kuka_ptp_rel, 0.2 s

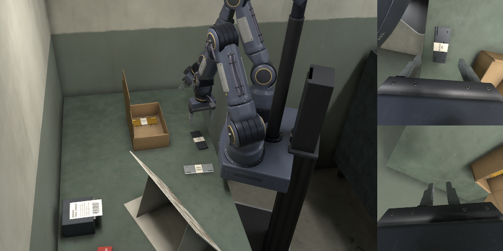R joints -6 29 -20 132 27 -19 -31, 441 -278 129, 53 -11 -84, 20 98 0, 26. L joints -56 48 -11 117 -10 31 3, 289 -55 120, 0 0 -100, 81 58 0, 82. Torso joints 578. Base. Camera -34 1416 1307, 19 -75 -63, -96 -28 4

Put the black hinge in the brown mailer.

R: PTP_REL {A1 0.00, A2 0.00, A3 -0.02, A4 -0.04, A5 0.01, A6 0.05, A7 -0.02}
L: PTP_REL {A1 0.36, A2 1.73, A3 0.08, A4 -0.17, A5 -0.22, A6 -1.52, A7 -0.12}
L: GRIP(75.9)
